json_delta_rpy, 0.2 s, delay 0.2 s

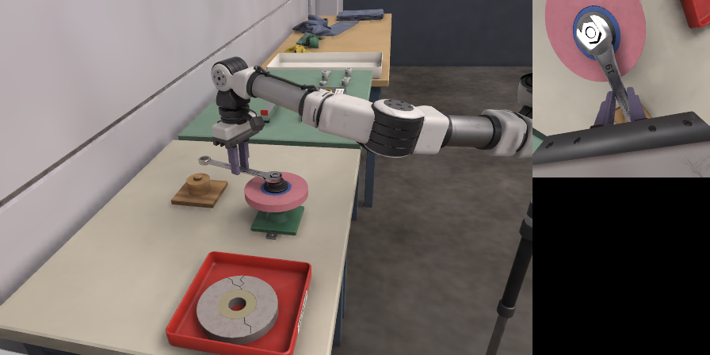R 892 -24 991, 1 3 -100, 52 85 2, 22. Base. Camera 699 853 1467, 13 -86 -50, -99 -11 -7

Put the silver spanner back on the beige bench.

{"arm": {"position": {"x": -2.7, "y": -3.9, "z": 1.0}, "rotation": {"roll": -0.3, "pitch": 0.3, "yaw": -3.1}, "grip": 0.00}}
